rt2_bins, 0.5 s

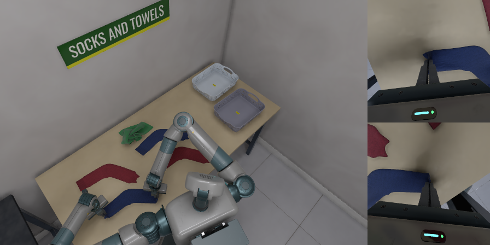R 304 150 33, 2 3 -100, -52 -85 -4, 3. L 327 472 33, 1 -4 -100, 40 -92 4, 4. Base. Camera -194 206 1487, 52 -24 -82, -40 -92 1

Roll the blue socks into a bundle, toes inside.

0 128 127 146 125 129 128 253 128 128 146 131 130 128 255 128 128 128
